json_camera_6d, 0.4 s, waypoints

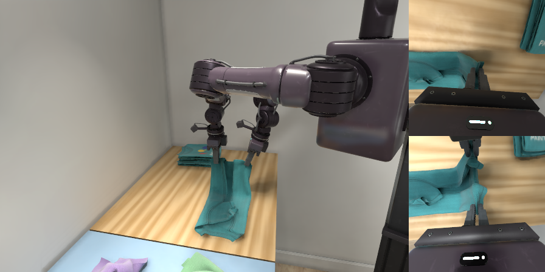R 177 107 1097, -28 83 49, 26 -43 87, 6. L 52 101 1131, 5 90 43, 26 -43 87, 7. Base. Camera 610, -3 -94 -34
{"right": {"position": [0.177, 0.107, 1.097], "rotation": [-0.926, -0.365, 0.096, 0.258, -0.427, 0.867], "gripper": 0.006}, "left": {"position": [0.052, 0.101, 1.131], "rotation": [-0.964, -0.065, 0.259, 0.261, -0.428, 0.865], "gripper": 0.007}, "base": [0.000, 0.000, 0.000]}

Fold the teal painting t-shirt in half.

{"right": {"position": [0.181, 0.097, 1.124], "rotation": [-0.926, -0.364, 0.095, 0.257, -0.428, 0.866], "gripper": 0.007}, "left": {"position": [0.055, 0.091, 1.157], "rotation": [-0.966, -0.061, 0.252, 0.253, -0.428, 0.867], "gripper": 0.007}, "base": [-0.015, 0.025, -0.006]}
